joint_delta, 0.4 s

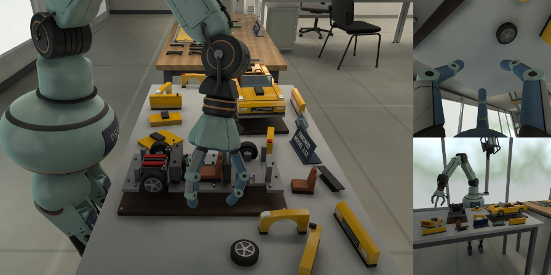R joints 39 37 93 -26 42 41, 380 -429 139, -13 -34 -93, 50 -83 23, 75, tips 0 -45 147, 39 23 147, -39 23 147. Torso joints 303. Base. Camera 390 -942 550, -2 87 -49, 100 2 0

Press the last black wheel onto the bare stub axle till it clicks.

R458552465365525244501t500500500i500500500m500500500 B500500500
